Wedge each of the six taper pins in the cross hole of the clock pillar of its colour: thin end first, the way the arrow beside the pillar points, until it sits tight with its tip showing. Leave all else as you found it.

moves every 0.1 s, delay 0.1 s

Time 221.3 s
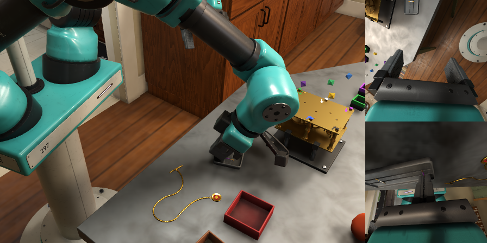C540 R516637389456588516466500406001 L513609460518584449414539532094

R513468505497508496500
R524458509496515493500
R536453513495522490500
R545453516496528487500
R553460519497533486500
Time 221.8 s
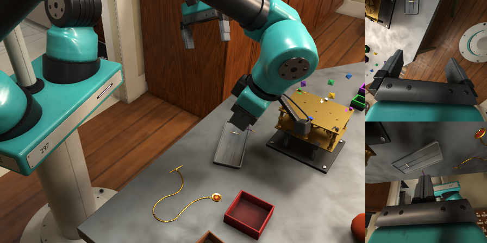C540 R532615395477595520437501422001 L513609460518584449414539532094

R559467519499536485500
R565480520503539485500
R570491520506542484500
R571500519510542484500
R569505517513540484500
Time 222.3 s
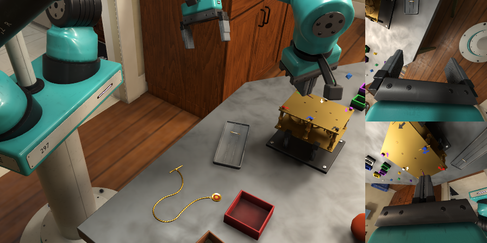C540 R568605406522594527404526486001 L513609460518584449414539532094

R561513514514534486500
R548518511513527489500
R534517507510519492500
R520513504507511495500
R509508501
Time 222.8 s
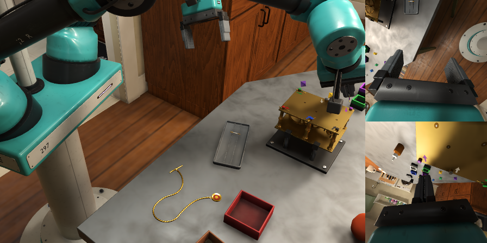C540 R591612412550582529415539535001 L513609460518584449414539532094

R502504500501501499500
hold
R500500499
hold
R500502499
